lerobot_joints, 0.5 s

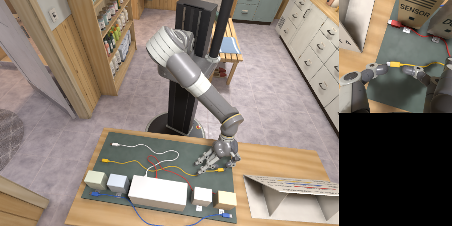R joints -11 60 52 117 88 -51 20, 412 441 55, 30 22 -93, 60 -80 0, 33, tips 0 -29 158, 30 125 157, 0 27 160, -30 122 159. Torso joints 843. Base. Camera 850 355 886, -56 -28 -78, -49 87 4
{"j1.pos": -11.0, "j2.pos": 60.4, "j3.pos": 52.0, "j4.pos": 117.0, "j5.pos": 88.0, "j6.pos": -50.9, "j7.pos": 20.4, "grip.pos": 22, "thumb_x.pos": 0.0, "thumb_y.pos": -29.5, "thumb_z.pos": 157.9, "index_x.pos": 30.3, "index_y.pos": 124.6, "index_z.pos": 157.0, "middle_x.pos": 0.0, "middle_y.pos": 26.7, "middle_z.pos": 159.9, "ring_x.pos": -30.3, "ring_y.pos": 122.1, "ring_z.pos": 159.4, "t1.pos": 843.4, "forward.pos": 0.0, "left.pos": 0.0, "turn_left.pos": 0.0}

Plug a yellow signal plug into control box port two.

{"j1.pos": -12.8, "j2.pos": 63.5, "j3.pos": 49.6, "j4.pos": 114.6, "j5.pos": 85.4, "j6.pos": -50.9, "j7.pos": 22.8, "grip.pos": 22, "thumb_x.pos": 0.0, "thumb_y.pos": -29.1, "thumb_z.pos": 158.2, "index_x.pos": 30.3, "index_y.pos": 124.9, "index_z.pos": 156.7, "middle_x.pos": 0.0, "middle_y.pos": 27.4, "middle_z.pos": 159.9, "ring_x.pos": -30.3, "ring_y.pos": 124.7, "ring_z.pos": 156.8, "t1.pos": 843.4, "forward.pos": 0.0, "left.pos": 0.0, "turn_left.pos": 0.0}
